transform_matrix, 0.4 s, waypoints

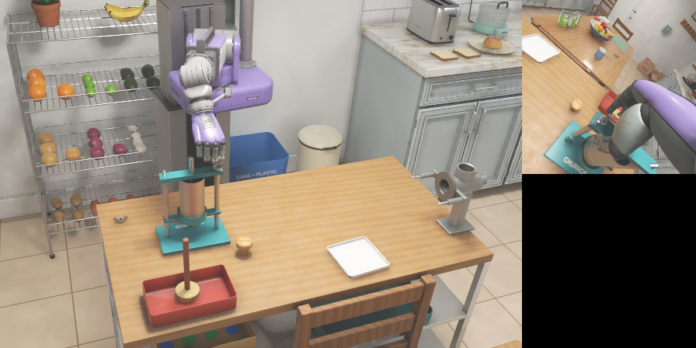R 635 -241 240, 0 0 -100, 100 -5 0, 21, tips 15 20 122, 15 76 123, 6 36 87, -9 31 78, -18 32 70. Base. Camera 1796 -728 1039, -73 40 -55, 45 89 5
matrix: 0.050 0.999 0.003 0.635 0.999 -0.050 0.000 -0.241 0.000 0.003 -1.000 0.240; gripper: 0.021; thumb: 0.015 0.020 0.122; index: 0.015 0.076 0.123; middle: 0.006 0.036 0.087; ring: -0.009 0.031 0.078; little: -0.018 0.032 0.070
base: 0.000 0.000 0.000

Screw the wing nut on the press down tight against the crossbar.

matrix: 0.051 0.999 0.004 0.640 0.999 -0.051 -0.001 -0.236 -0.001 0.004 -1.000 0.237; ring: -0.008 0.031 0.077
